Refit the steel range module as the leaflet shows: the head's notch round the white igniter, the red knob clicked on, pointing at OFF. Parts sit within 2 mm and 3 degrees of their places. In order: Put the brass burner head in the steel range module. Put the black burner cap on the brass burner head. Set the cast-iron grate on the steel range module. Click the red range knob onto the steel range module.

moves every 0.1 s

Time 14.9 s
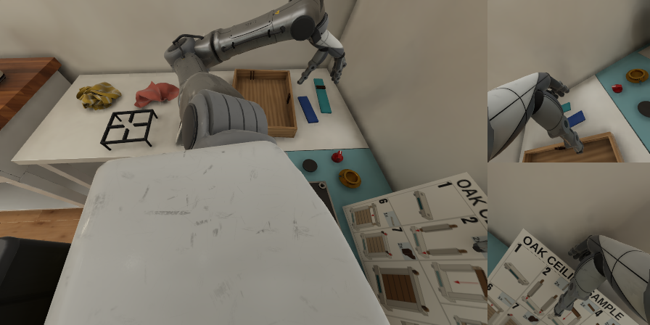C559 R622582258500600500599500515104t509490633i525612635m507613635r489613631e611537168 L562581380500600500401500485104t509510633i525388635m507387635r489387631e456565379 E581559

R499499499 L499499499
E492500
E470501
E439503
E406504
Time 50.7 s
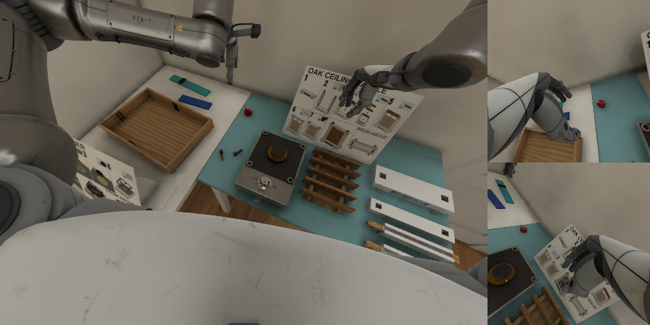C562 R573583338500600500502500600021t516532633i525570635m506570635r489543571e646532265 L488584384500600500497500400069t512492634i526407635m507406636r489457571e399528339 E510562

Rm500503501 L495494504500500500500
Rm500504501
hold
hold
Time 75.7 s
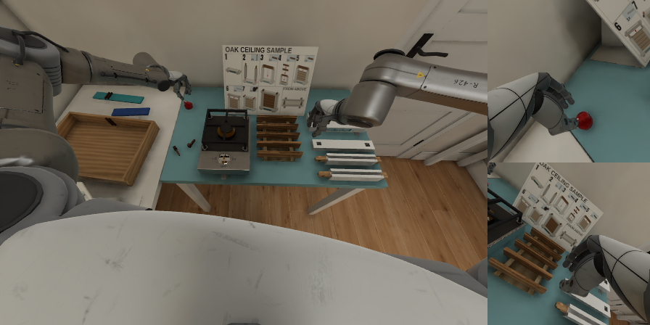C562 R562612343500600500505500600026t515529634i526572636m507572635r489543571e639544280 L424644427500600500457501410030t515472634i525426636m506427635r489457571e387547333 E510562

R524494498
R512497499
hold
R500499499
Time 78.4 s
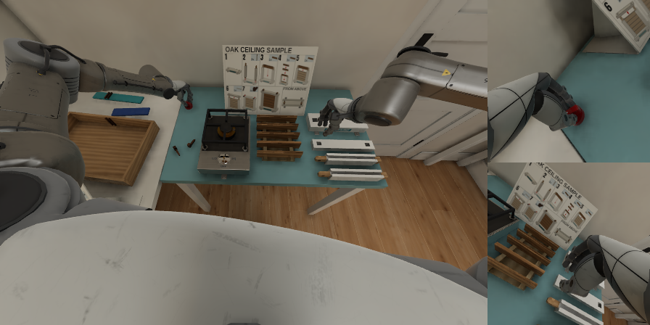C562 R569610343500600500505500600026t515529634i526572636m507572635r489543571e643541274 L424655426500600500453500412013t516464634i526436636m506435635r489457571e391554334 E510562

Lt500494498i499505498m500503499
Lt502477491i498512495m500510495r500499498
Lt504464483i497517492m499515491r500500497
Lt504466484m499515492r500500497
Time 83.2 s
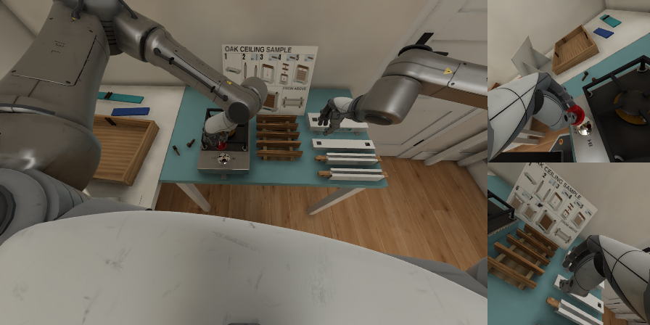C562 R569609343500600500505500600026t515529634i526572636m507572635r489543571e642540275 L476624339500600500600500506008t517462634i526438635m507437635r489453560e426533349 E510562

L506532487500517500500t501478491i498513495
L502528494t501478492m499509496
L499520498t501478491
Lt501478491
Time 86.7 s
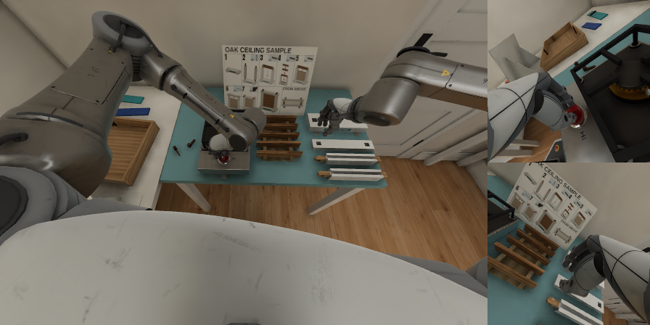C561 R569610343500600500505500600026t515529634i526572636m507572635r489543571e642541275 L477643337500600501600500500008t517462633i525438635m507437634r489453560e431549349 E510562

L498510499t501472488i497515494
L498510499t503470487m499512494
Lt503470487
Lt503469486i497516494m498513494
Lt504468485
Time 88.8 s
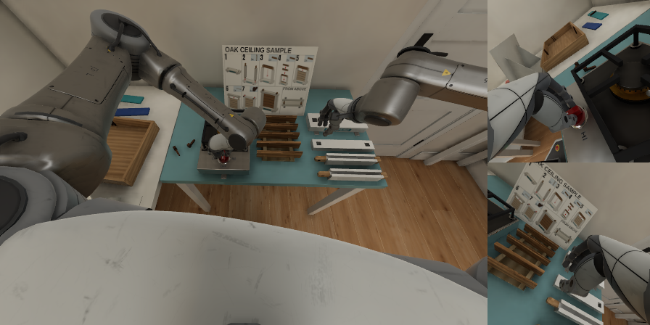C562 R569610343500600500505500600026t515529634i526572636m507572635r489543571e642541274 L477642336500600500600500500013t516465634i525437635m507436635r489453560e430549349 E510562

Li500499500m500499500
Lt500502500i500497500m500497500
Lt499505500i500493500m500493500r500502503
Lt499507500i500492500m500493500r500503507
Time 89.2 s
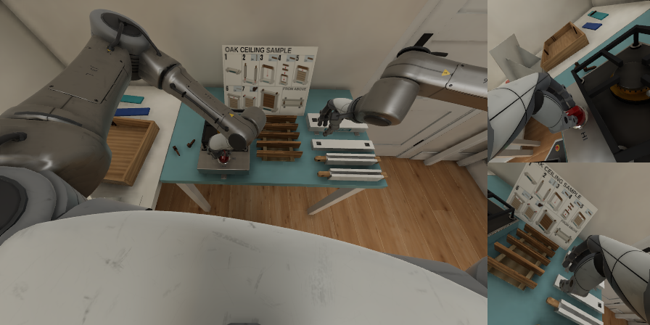C562 R569610343500600500505500600026t515529634i526572636m507572635r489543571e642541275 L477642336500600500600500500022t515469634i525432635m507431635r489454562e430548349 E510562

Lt499504500r500503507
Lr500501506
Lr500500504
Lr500500503
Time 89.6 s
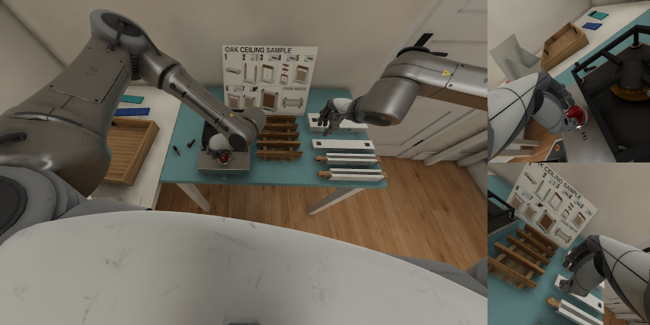C562 R569610343500600500505500600026t515529634i526572636m507572635r489543571e642541275 L477642336500600500600500500028t515472634i525428635m507428635r489456570e430548349 E510562

hold
hold
L499491499
L499481499
L499472499
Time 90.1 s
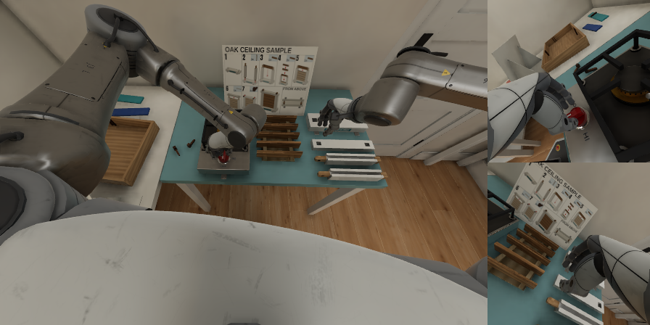C562 R569610343500600500505500600026t515529634i526572636m507572635r489543571e642541274 L477638336500600500600500500028t515472634i525428635m507428635r489456571e430546349 E510562

Re499502501 L499467497e498473500
L498462491e505459499
L497458486e505455497
L497458483e499463496
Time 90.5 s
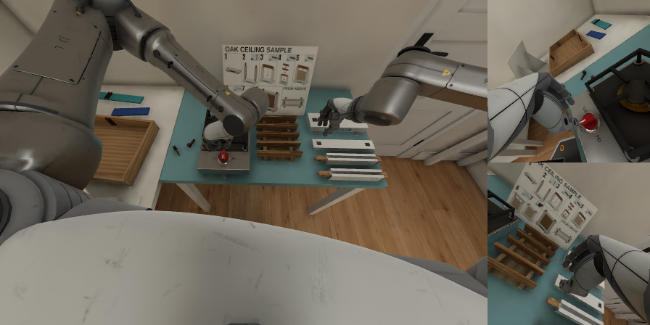C562 R569610343500600500505500600026t515529634i526572636m507572635r489543571e642541274 L476621333500600501600500500028t515472634i525428635m507428635r489456571e430529348 E510562

L496463482e496471496
L496472484
L497480489
L498490494
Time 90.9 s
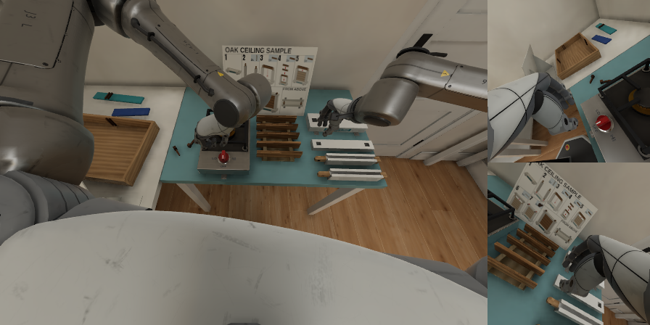C562 R569610343500600500505500600026t515529634i526572636m507572635r489543571e642542275 L475609327500600501600500500028t515472634i525428635m507428635r489456571e429519347 E510562

L499497497
hold
hold
hold
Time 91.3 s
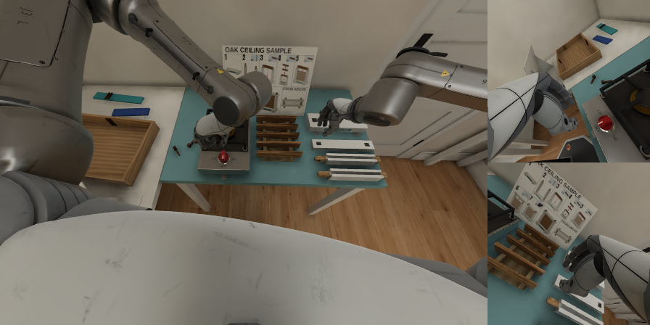C562 R569610343500600500505500600026t515529634i526572636m507572635r489543571e642542274 L475608326500600500600500500028t515472634i525428635m507428635r489456571e429519347 E510562

hold
hold
hold
hold
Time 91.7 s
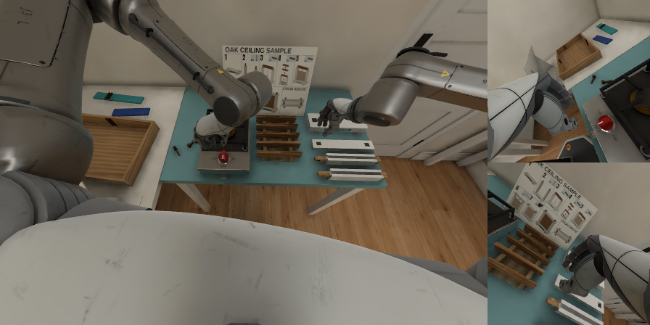C562 R569610343500600500505500600026t515529634i526572636m507572635r489543571e642542275 L475608326500600500600500500028t515472634i525428635m507428635r489456571e429519347 E510562

hold
hold
hold
hold
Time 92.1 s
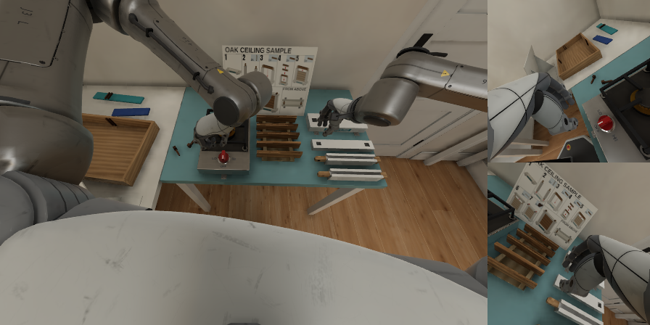C562 R569610343500600500505500600026t515529634i526572636m507572635r489543571e642542275 L475608326500600500600500500028t515472634i525428635m507428635r489456571e429519347 E510562

done
